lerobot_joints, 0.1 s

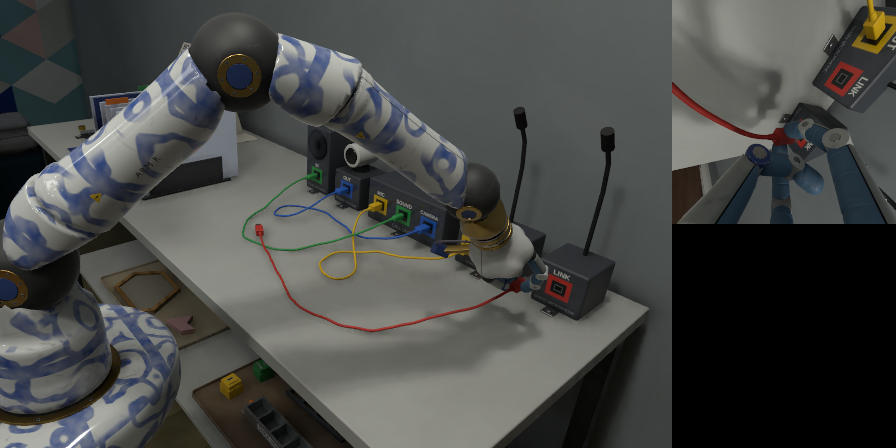R joints 36 41 8 84 33 22 -56, 679 -283 75, 64 -5 -77, 77 -3 64, 20, tips 0 28 102, 13 2 144, -13 2 144. Torso joints 437. Base. Camera -18 -616 513, 60 67 -44, 75 -65 4
{"j1.pos": 36.0, "j2.pos": 41.4, "j3.pos": 8.1, "j4.pos": 84.4, "j5.pos": 33.2, "j6.pos": 21.9, "j7.pos": -56.4, "grip.pos": 14, "thumb_x.pos": 0.0, "thumb_y.pos": 28.3, "thumb_z.pos": 101.8, "index_x.pos": 13.0, "index_y.pos": 1.8, "index_z.pos": 144.4, "middle_x.pos": -12.9, "middle_y.pos": 1.7, "middle_z.pos": 144.0, "t1.pos": 437.2, "forward.pos": 0.0, "left.pos": 0.0, "turn_left.pos": 0.0}

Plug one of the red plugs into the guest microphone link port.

{"j1.pos": 36.3, "j2.pos": 49.0, "j3.pos": 6.7, "j4.pos": 71.4, "j5.pos": 30.9, "j6.pos": 29.1, "j7.pos": -56.4, "grip.pos": 4, "thumb_x.pos": 0.0, "thumb_y.pos": 28.3, "thumb_z.pos": 102.0, "index_x.pos": -9.7, "index_y.pos": -1.3, "index_z.pos": 131.8, "middle_x.pos": 8.9, "middle_y.pos": -1.7, "middle_z.pos": 131.8, "t1.pos": 437.2, "forward.pos": 0.0, "left.pos": 0.0, "turn_left.pos": 0.0}
